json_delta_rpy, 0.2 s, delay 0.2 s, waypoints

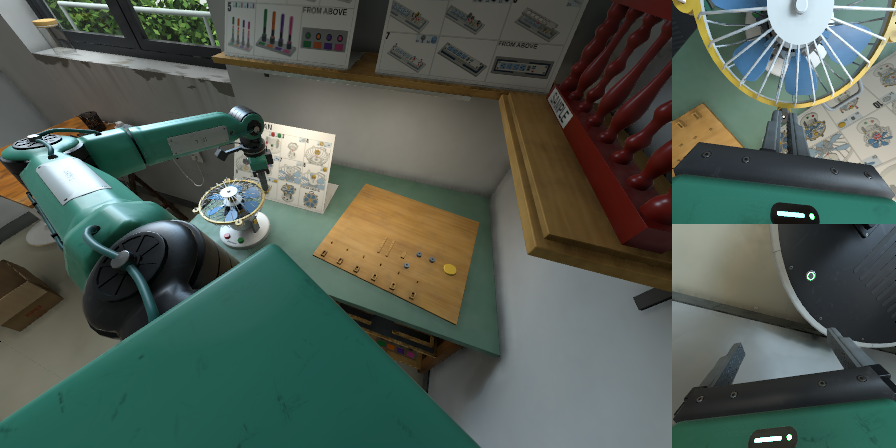R -82 -305 435, 0 1 -100, 64 77 1, 110. L 368 671 966, 1 0 -100, 38 92 1, 9. Base. Head 46 49. Camera 105 59 1474, 46 47 -75, 72 -70 0

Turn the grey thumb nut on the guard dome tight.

{"right": {"position": {"x": 0.8, "y": -0.1, "z": 0.2}, "rotation": {"roll": 0.2, "pitch": -0.1, "yaw": -0.3}}, "left": {"position": {"x": 0.0, "y": 0.0, "z": -6.0}, "rotation": {"roll": -0.2, "pitch": 0.1, "yaw": -7.4}, "grip": 0.09}, "base": {"forward": 0.3, "left": -0.6, "turn_left": 0.0}, "head": {"pan": -0.1, "tilt": 0.0}}
